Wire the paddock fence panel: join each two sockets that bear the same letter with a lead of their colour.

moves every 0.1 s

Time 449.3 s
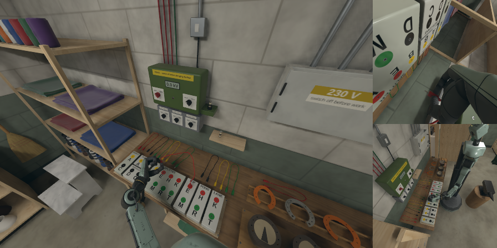C539 R463671366578514561439499579000t524542629i525567631m508553577r486551569e487675238 E438538

hold
hold
hold
hold
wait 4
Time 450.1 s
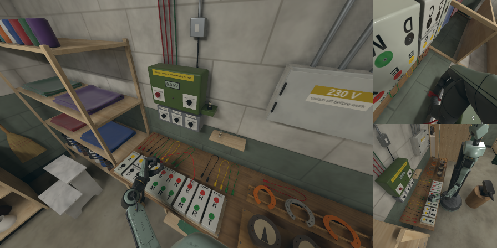C539 R463671366578514561439499579000t523542629i525567631m508554576r486551568e487675238 E438538

R500506500
R500514500
R500525500
R500534500499501500500
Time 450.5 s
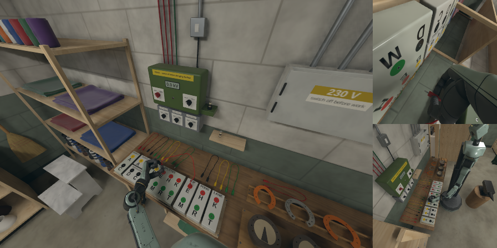C539 R464679366578514560439500579000t523542629i525567631m508554576r486551568e487675238 E438538

R500536500
R499531501499500500500
R500522500
R500514500
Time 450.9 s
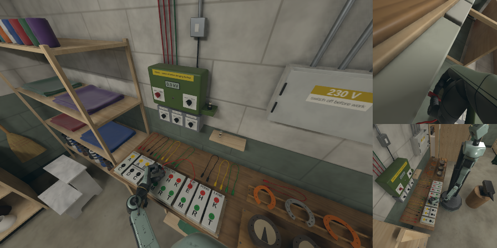C539 R463691366579515560439500580000t523542629i525567631m508554576r486551568e487675238 E438538

R500509500
R500505500
hold
R500501501499500500500
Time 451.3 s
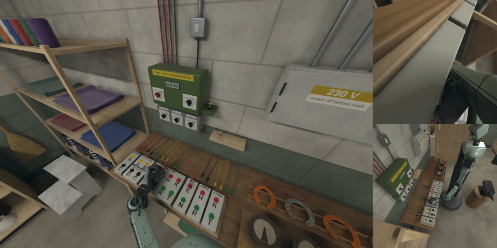C539 R463693366579515560439501579000t523543629i525567632m508554576r486551568e487675238 E438538

Ri506473478m500500499
hold
hold
R500502500
R500504500
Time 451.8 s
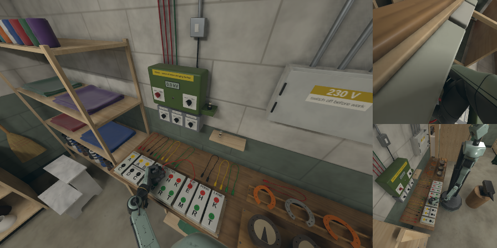C539 R463693366579516560439501579000t522543629i525567632m508554576r486551568e487675238 E438538

R500505500
R500505500
hold
hold
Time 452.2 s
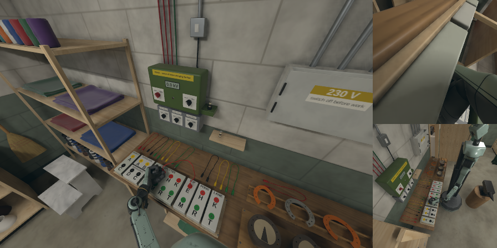C539 R463694366579516560439501579000t522543629i525567632m508554576r486551568e487675238 E438538

hold
R500501500t502516491i503483489
R500500500t500502499i500498499
Rt500499500i500501500
Rt500499500
Rt500499500i500501500
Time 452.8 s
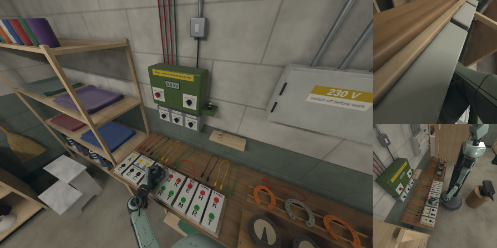C539 R463694366579516560439501579001t522541629i525568632m508554576r486551568e487675238 E438538

R500499501t500499500i500501500
R500495500500500501500t500495500i499505500
R501490500501500502500
R501488499i499503500
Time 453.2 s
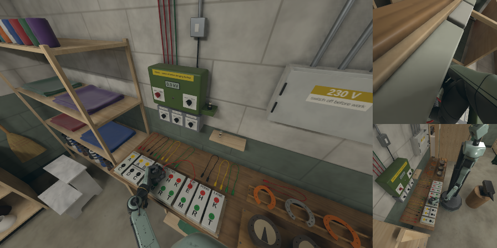C539 R464692366578517560439500579007t522538629i524572632m508554576r486551568e487675238 E438538

R500488499500500501500t500501499i500501499m500499506r500498505
R500492500t500503500m500497509r500499506
Ri500500499m500498509r500499506
Rt500502500m500500507r500499507
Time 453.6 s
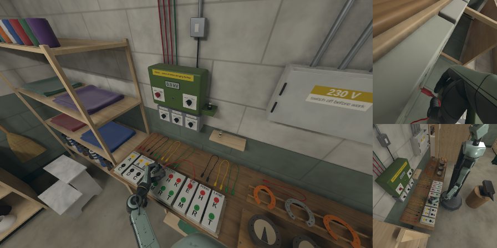C539 R464689366578517560439499579004t522539629i524573631m508552584r486550573e487675237 E438538

Rm500501505
Ri500498500m500501504r500499504
R500501499t500504500i501495500
R500502500t500504500i501495500r500500501
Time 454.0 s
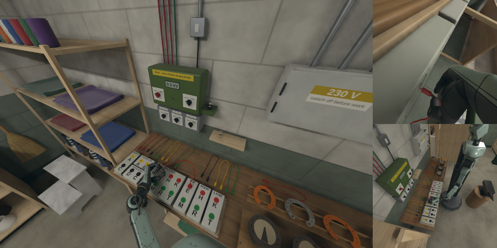C539 R464689366578517560439499579002t522541629i524571631m508553589r487548579e487675237 E438538

R500502500t500504500i501495500
R500502500t500504500i500495500
R500504500i500495500
R500506500t500504500i500496500
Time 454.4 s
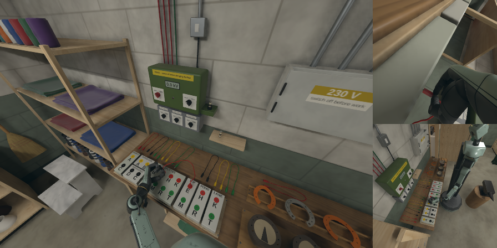C539 R464690366578517560439499579000t522545629i525565631m508553589r487549580e487675237 E438538

R500508500t501504497i501495497
R500512500t502515491i503485490m500500497r500500497
R501515500t505523484i506477482m500499496r500500496
R501516500t505526481i506474479
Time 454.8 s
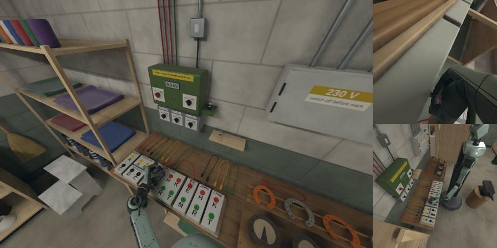C539 R463691366578517560439498579000t522546629i525565632m508553587r487549577e487675239 E438538

Rt505528481i506473479m500500496r500500497
Rm500500496r500500497
R501514501m500500496r500500497
Rm500500496r500501497
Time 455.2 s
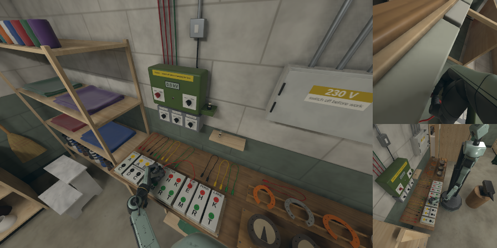C538 R463692367578517560439498579000t521546629i525565632m508552582r487549573e487675239 E438538

Rt504522486i505479485m500500498r500500498
R501513501t501508496i501492496m500500501r500500501
R501511501t500499500i500500501
R501509501i500501500m500500502
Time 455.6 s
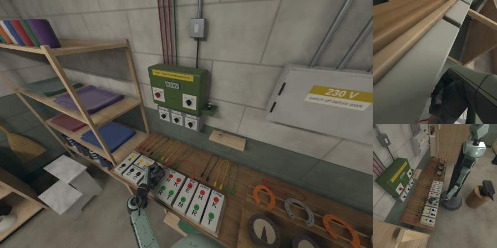C539 R463691367578517560439498579000t521546629i525565632m508552581r487549573e487675239 E438538

R501505501t500499500
R502502501t500498500i500502500
R501499501t500496500i499504500
R501497500t500494500i499510500m500500502r500500502
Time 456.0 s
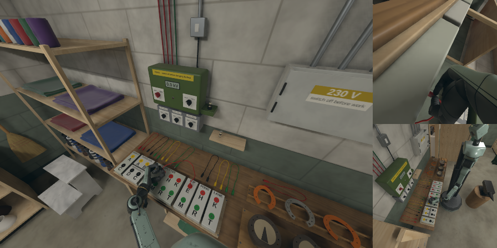C539 R464691366578518560439499579000t521543629i525567632m508552582r487549573e487675237 E438538

R500495499t501492499i499512499m500499504r500499504
R498496498t501490500i499510499m500500505r500499505
R495495496t500494500m500500505r500500504
R491490494t500498500
